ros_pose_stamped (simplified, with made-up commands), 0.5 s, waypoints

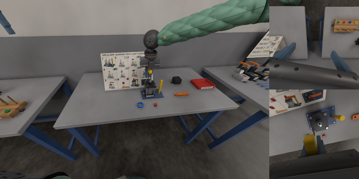R 652 -25 198, 0 -1 -100, 21 -98 1, 17. L 546 656 447, 0 0 -100, 0 100 0, 110. Base. Camera 144 13 508, 76 8 -65, 10 -99 0
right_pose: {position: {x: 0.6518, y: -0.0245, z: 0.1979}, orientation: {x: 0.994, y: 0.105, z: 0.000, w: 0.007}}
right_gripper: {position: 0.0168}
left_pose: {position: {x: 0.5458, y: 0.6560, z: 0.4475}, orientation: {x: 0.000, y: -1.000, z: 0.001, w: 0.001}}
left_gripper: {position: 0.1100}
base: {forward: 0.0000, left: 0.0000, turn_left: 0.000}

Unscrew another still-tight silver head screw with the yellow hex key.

right_pose: {position: {x: 0.6519, y: -0.0242, z: 0.1967}, orientation: {x: 0.776, y: 0.631, z: 0.002, w: 0.000}}
right_gripper: {position: 0.0000}
left_pose: {position: {x: 0.5458, y: 0.6554, z: 0.4479}, orientation: {x: 0.000, y: -1.000, z: 0.000, w: 0.001}}
base: {forward: 0.0000, left: 0.0001, turn_left: 0.000}
